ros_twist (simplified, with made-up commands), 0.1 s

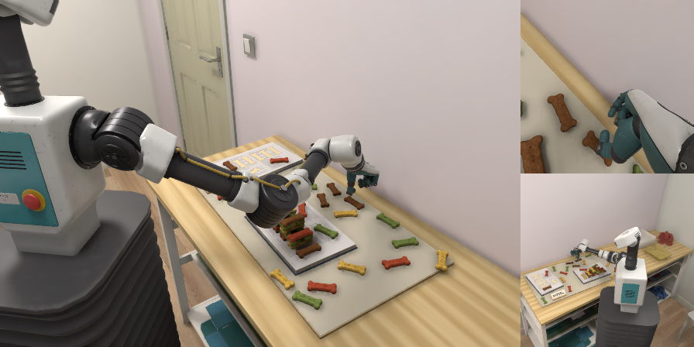R 455 -676 35, 0 0 -100, 81 -59 0, 15, tips 17 26 106, 17 68 108, 6 44 74, -10 41 66, -21 39 60. Base. Camera -627 -582 734, 85 17 -51, 17 -98 -5

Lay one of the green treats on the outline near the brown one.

twist: {linear: {x: 0.000, y: 0.000, z: 0.000}, angular: {x: 0.00, y: 0.00, z: 0.00}}
gripper: {position: 0.015}
thumb: {thumb_x: 0.000, thumb_y: 0.000, thumb_z: 0.000}
index: {index_x: 0.000, index_y: 0.000, index_z: 0.000}
middle: {middle_x: 0.000, middle_y: 0.000, middle_z: 0.000}
ring: {ring_x: 0.000, ring_y: 0.000, ring_z: 0.000}
little: {little_x: 0.000, little_y: 0.000, little_z: 0.000}
cmd_vel: {linear: {x: -0.048, y: -0.078}, angular: {z: -0.44}}
